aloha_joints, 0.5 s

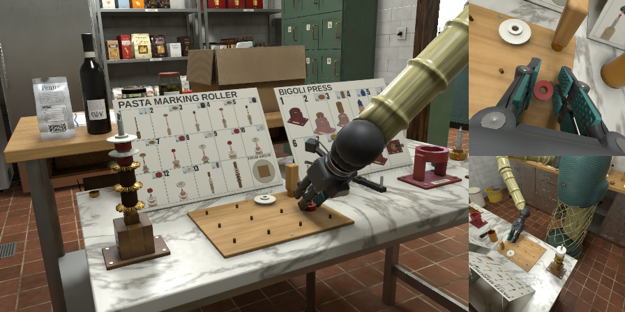R joints 105 14 44 110 29 50 116, 768 63 31, 68 20 -71, 28 -96 1, 29. Torso joints 642. Camera -57 331 373, 96 -11 -27, -13 -99 -4
[1.833, 0.252, 0.768, 1.922, 0.510, 0.878, 2.030, 0.26, 0.642]

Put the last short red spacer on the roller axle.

[1.899, 0.233, 0.781, 1.948, 0.582, 0.875, 2.019, 0.17, 0.642]
